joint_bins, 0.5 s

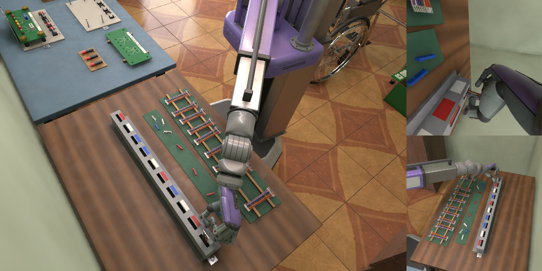R joints -53 81 154 -1 -20 -66, 562 631 872, 79 12 -60, -17 99 -3, 11, tips 18 27 104, 17 69 105, 6 36 86, -8 31 78, -18 32 70. Torso joints 607. Base. Camera 707 788 1593, -30 -50 -81, -90 43 7

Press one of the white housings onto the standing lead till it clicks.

150 135 84 197 84 76 30 128 128 128 128 128 128 128 128 128 128 128 128 128 128 128 128 128 128 128
